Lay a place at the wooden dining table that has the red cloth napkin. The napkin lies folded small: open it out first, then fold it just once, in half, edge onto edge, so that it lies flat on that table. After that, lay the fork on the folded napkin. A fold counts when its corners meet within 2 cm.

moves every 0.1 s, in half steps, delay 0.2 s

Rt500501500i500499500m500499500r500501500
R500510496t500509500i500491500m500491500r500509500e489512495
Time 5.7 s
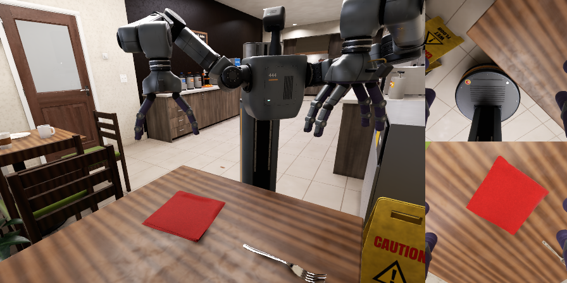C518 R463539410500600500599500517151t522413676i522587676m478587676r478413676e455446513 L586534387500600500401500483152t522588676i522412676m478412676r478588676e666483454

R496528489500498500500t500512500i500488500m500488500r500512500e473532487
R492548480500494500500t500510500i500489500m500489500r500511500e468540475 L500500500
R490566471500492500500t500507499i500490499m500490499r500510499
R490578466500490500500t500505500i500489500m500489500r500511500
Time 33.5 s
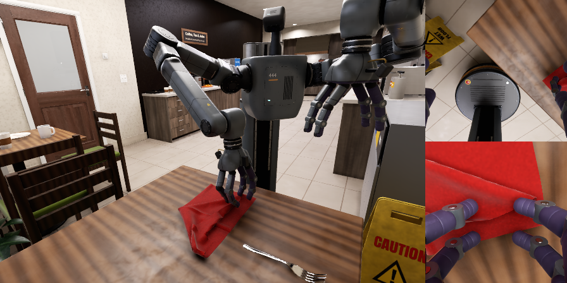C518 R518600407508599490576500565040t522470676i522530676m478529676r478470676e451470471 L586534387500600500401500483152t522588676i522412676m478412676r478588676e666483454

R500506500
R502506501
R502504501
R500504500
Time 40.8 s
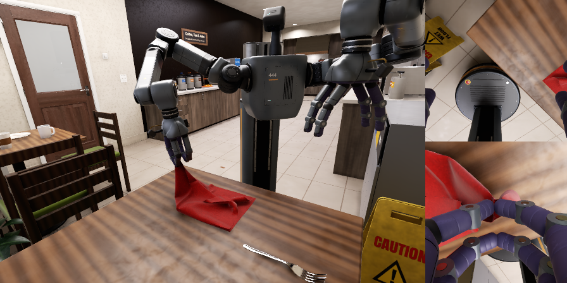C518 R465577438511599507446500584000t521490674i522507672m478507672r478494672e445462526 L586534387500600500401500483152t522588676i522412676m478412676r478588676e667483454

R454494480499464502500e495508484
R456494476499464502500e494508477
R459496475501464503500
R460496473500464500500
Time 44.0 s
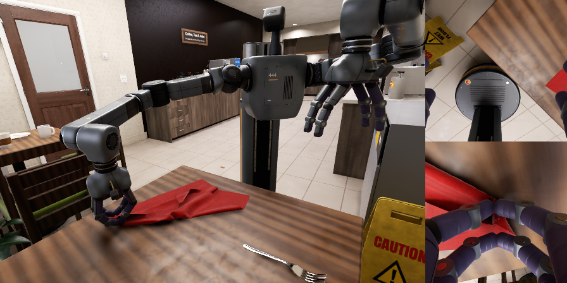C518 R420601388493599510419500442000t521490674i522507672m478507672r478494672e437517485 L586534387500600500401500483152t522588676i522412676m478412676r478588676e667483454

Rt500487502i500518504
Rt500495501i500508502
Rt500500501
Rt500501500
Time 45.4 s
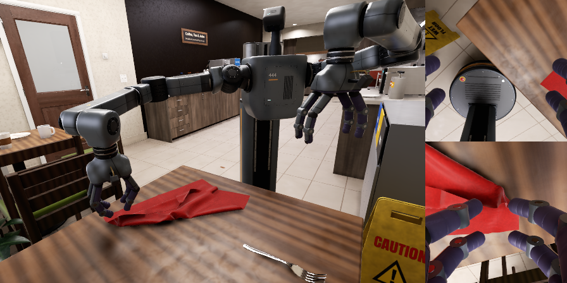C518 R422590390492599510418499443029t522476676i522524676m478524675r478476676e436511488 L577541391500600501402500480128t522574676i522427676m478427676r478573676e663486452

R567494559498576499500 L431550535504494502500t500493500i500511500m500511500r500489500
R574494567501580498500 L433550536504494502500t500492500i500511500m500511500r500489500
R576494568499580497500e502432546 L434550534502492501500t500491500i500511500m500511500r500489500
R576496568499580497500 L432550534501492503500t500491500i500512500m500512500r500488500
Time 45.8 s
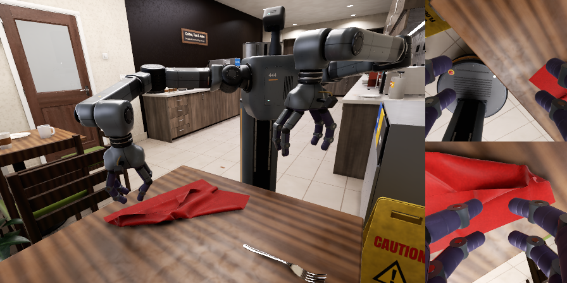C518 R434587400497599511401499486029t522476676i522524676m478524675r478476676e434498496 L562552399499600504403500474106t522566676i522441676m478441676r478559676e655490449

R577496569499580497500 L431550535503492504500t500491500i500512500m500512500r500488500
R577494569501580498500 L434548534504492502500t500491500i500512500m500512500r500488500
R577494569501580498500 L437550534502492501500t500491500i500512500m500512500r500488500
R576496568499580497500 L435550533501494503500t500489500i500512500m500512500r500488500
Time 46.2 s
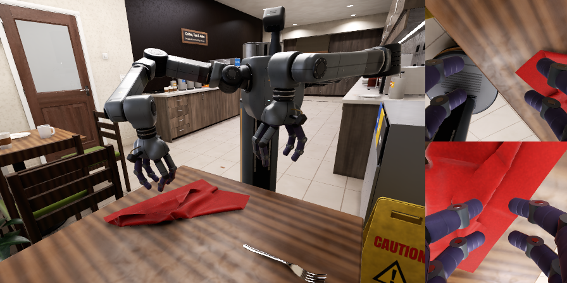C518 R451586414504599510411499545029t522476676i522524676m478524675r478476676e435482506 L547563406498600506405500468081t522554676i522455676m478455676r478545676e645495446

R576496568499580497500 L435550533503494504500t500488500i500513500m500513500r500487500
R578496567501580498500 L440546531504492502500t500488500i500506500m500506500r500494500
R577496565500578500500 L446542529502492501500t500487500i500506500m500506500r500494500
R564498556500576500500 L458538522501494503500t500487500
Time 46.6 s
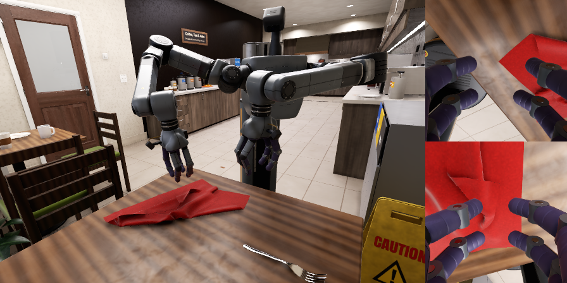C518 R468585429509599505452500588029t522476676i522524676m478524675r478476676e440469517 L533575414497600508407500463052t522541676i522470676m478470676r478530676e634501445

R550500544501570498500 L470534516501496503500t500493497i500513496m500513496r500487496
R539508535501546498500e516478512 L476534513t500497500i500501500m500501500r500499500
R532520527501522498500 L480536510t500499500
R519532516 L488540505
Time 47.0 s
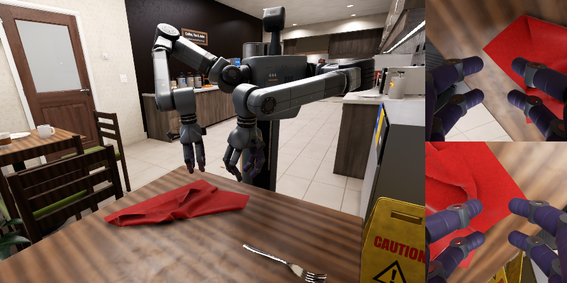C518 R482585441510600499507500600029t522476676i522524676m478524675r478476676e447457523 L523583419496599510409500459029t522525676i522478675m478478675r478522675e626506445

R509542509 L495542502
R505544504 L500538500
R502538501 L500534500
R500520500 L500520500
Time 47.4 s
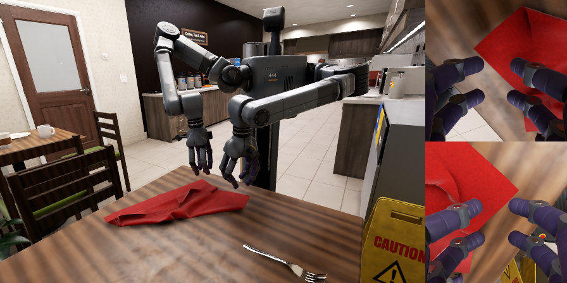C518 R487591445510599498517500599029t522476676i522524676m478524675r478476676e447457521 L520592421496599510409500459030t522525676i522476676m478476676r478524676e623510446

hold
L502498501
hold
R500500500
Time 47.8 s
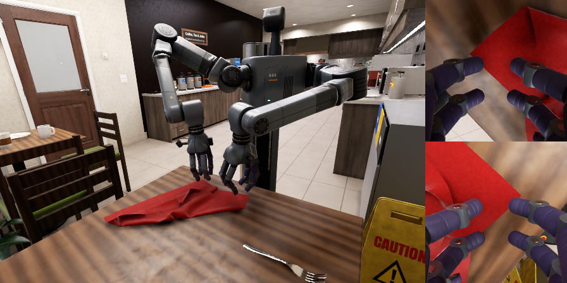C518 R487597445511599498517500599029t522476676i522524676m478524675r478476676e445459517 L520597421496599510409500459030t522525676i522476676m478476676r478524676e622512446

hold
R500506500 L500506500
R501518498 L498516499
R502524496 L496522498
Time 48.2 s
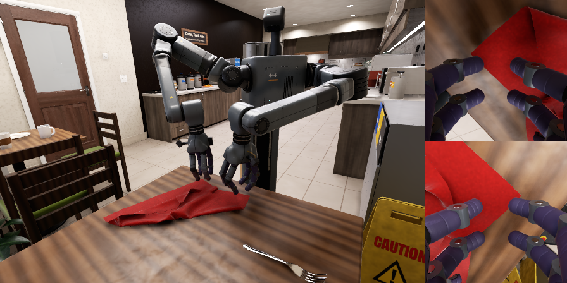C518 R487597445510599498517500599029t522476676i522524676m478524675r478476676e445459517 L520597421496599510409500459030t522525676i522476676m478476676r478524676e622512446

R500520496 L498522499
R498516499 L500518500
R501514503 L502514501
R502510501 L502510501
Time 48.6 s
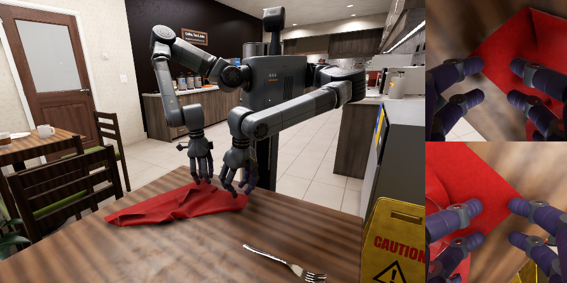C518 R487601445510599498517500599029t522476676i522524676m478524675r478476676e444462514 L519601420496599510409500459030t522525676i522476676m478476676r478524676e621514446

L500506500
R500504500i500501500
hold
L500504500
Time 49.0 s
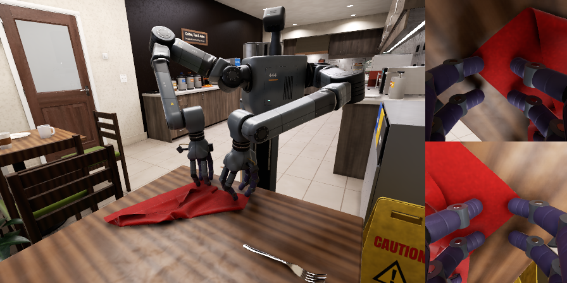C518 R487603445510599498517500599029t522476676i522524676m478524675r478476676e443463512 L519603420496599509409500459030t522525676i522476676m478476676r478524676e621515447

Rt500505500i500496500m500496500r500505500 Lt500496500i500505500m500506500r500494500
R500504500
R500506500r500505500 Lt500496500
Rt500505500i500496501m500496501r500505500 L500506500t500496500i500504500m500506499r500494499
Rr500505500 Lt500496501i500504501m500506500r500494500
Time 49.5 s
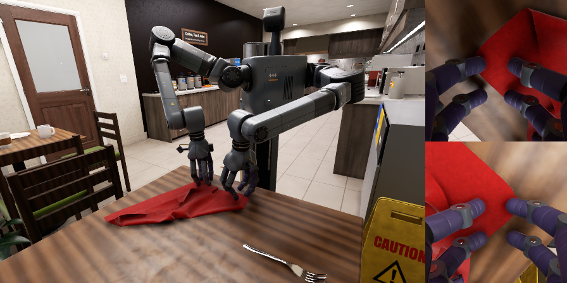C518 R487603445510599498517500599022t522479676i522521675m478521675r478480676e443463512 L520603420496599509409500459023t522521676i522479676m478481676r478519676e621515447

Rt500505500i500496501m500496500r500505500 Lt500496500i500504500m500505500r500495500
Rt500505500i500496500m500494500r500505500 Lt500495500i500505500m500505500r500495500
Rt500505500i500496500m500494500r500505500 L500506500t500495500i500505500m500505500r500495500
R500504500t500505500i500496500m500495500r500505500 L500504500t500495500m500505500r500495500
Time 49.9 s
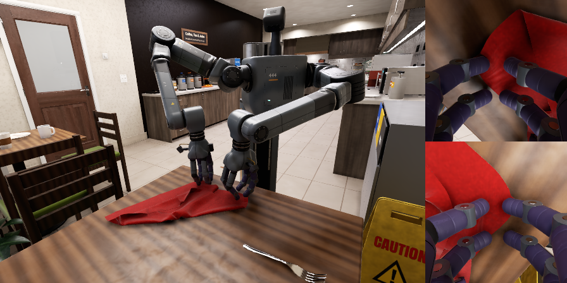C518 R487603445510600498517500599013t522484676i522516676m478517676r478485676e443463512 L520603420496600509409500459015t522517676i522483676m478487676r478513676e621515447

R499504502t500505500i500496501m500494500r500506500 Lt500495500i500504500m500505500r500495500
Rt500505500i500496501m500494500r500506500 Lt500495500i500505500m500505500r500495500
Rt500505500i500496500m500494499r500506499 Lt500495500m500506499r500494499
Rt500505500i500495500m500493499r500506499 Lt500495500i500505500m500507499r500493499
